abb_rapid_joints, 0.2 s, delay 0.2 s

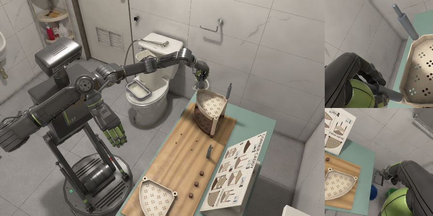R joints 133 20 -85 93 -84 97 -107, 426 -21 492, 0 0 -100, 100 0 0, 96, tips 15 -12 123, 21 106 124, 4 106 125, -13 107 122, -28 104 102. L joints -4 68 42 99 36 -102 38, 338 667 267, -2 7 -100, -48 -88 -5, 14, tips 15 -31 124, 21 -60 126, 4 -61 125, -12 -54 122, -28 -57 110. Torso joints 430. Base. Camera 992 -341 1338, -46 48 -75, 72 70 0
T_ROB_R: MoveAbsJ [133.0,20.5,-84.9,93.2,-83.8,96.8,-106.6], vmax, fine, tool0;
T_ROB_R: g_MoveTo 96.0;
T_ROB_R: Set_thumb [14.9,-12.0,123.1];
T_ROB_R: Set_index [21.1,105.6,124.2];
T_ROB_R: Set_middle [3.9,106.3,125.3];
T_ROB_R: Set_ring [-12.6,106.7,121.6];
T_ROB_R: Set_little [-28.2,104.4,102.2];
T_ROB_L: MoveAbsJ [-4.4,68.5,41.9,99.2,35.6,-101.7,38.4], vmax, fine, tool0;
T_ROB_L: g_MoveTo 13.8;
T_ROB_L: Set_thumb [14.9,-31.5,124.4];
T_ROB_L: Set_index [20.9,-59.7,125.7];
T_ROB_L: Set_middle [3.8,-61.0,125.4];
T_ROB_L: Set_ring [-12.5,-54.1,121.7];
T_ROB_L: Set_little [-27.7,-56.5,109.6];
Set_torso [430.1];
Set_base [0.0,0.0,0.0];

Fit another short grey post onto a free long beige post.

T_ROB_L: MoveAbsJ [-4.6,67.9,42.0,99.6,35.2,-101.6,38.4], vmax, fine, tool0;
T_ROB_L: g_MoveTo 0.4;
T_ROB_L: Set_thumb [14.9,-34.5,123.4];
T_ROB_L: Set_index [20.9,-57.7,124.7];
T_ROB_L: Set_middle [3.8,-59.0,124.4];
T_ROB_L: Set_ring [-12.5,-54.0,121.7];
T_ROB_L: Set_little [-27.7,-56.6,109.5];
